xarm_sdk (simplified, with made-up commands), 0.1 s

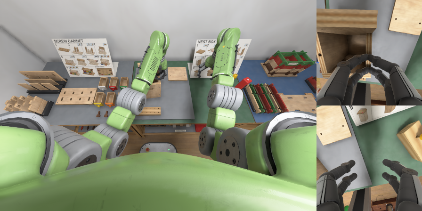R 581 -328 214, 0 1 -100, -25 -97 -1, 64, tips 18 -40 146, 18 40 146, -18 40 146, -18 -39 146. L 577 -9 208, 4 0 -100, 14 -99 1, 0, tips 19 1 144, 18 -8 146, -18 -6 146, -18 5 147. Base. Head 0 65. Camera 88 -3 781, 42 0 -91, 0 -100 0
right.set_servo_cartesian([581.3, -328.0, 214.1, -179.5, 0.1, -14.4])
right.set_gripper_position(432)
right.move_thumb(18.2, -40.4, 146.1)
right.move_index(18.4, 39.7, 146.4)
right.move_middle(-18.4, 40.5, 146.5)
right.move_ring(-18.4, -39.4, 146.4)
left.set_servo_cartesian([576.7, -8.5, 208.3, 179.6, -2.2, 8.0])
left.set_gripper_position(0)
left.move_thumb(18.6, 1.5, 144.2)
left.move_index(18.4, -7.9, 146.2)
left.move_middle(-18.4, -6.2, 146.4)
left.move_ring(-18.4, 5.4, 146.6)
base.move(0.0, 0.0, 0.0)
head.move(0.0, 65.1)

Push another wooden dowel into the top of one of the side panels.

right.set_servo_cartesian([584.2, -327.8, 213.0, -179.6, 0.3, -14.4])
right.move_thumb(18.7, -40.7, 146.5)
right.move_middle(-18.4, 40.8, 146.5)
right.move_ring(-18.4, -39.7, 146.4)
left.set_servo_cartesian([575.1, -5.2, 195.0, 179.9, -0.3, 8.5])
left.move_index(18.4, -7.0, 145.7)
left.move_middle(-18.4, -5.7, 145.9)
left.move_ring(-18.4, 4.9, 146.1)
base.move(-0.1, -0.1, 0.0)
